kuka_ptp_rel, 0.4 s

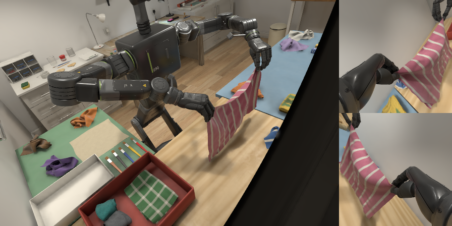R joints 122 54 -128 126 37 -27 78, 460 -112 1094, 28 27 -92, 77 51 38, 0, tips 15 39 125, 22 53 126, 5 52 126, -13 47 122, -28 49 110. L joints 59 79 -52 119 86 -39 3, 465 263 1118, 32 -23 -92, -74 54 -40, 0, tips 15 -44 124, 23 -54 126, 4 -50 126, -12 -47 121, -28 -49 110. Torso joints 356. Base. Camera 845 -559 1619, -63 44 -64, 67 72 -17

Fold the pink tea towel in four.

R: PTP_REL {A1 0.70, A2 -1.25, A3 1.25, A4 -0.31, A5 2.92, A6 -2.29, A7 -4.15}
L: PTP_REL {A1 -1.01, A2 -0.06, A3 -0.94, A4 -0.51, A5 -1.12, A6 0.46, A7 0.01}
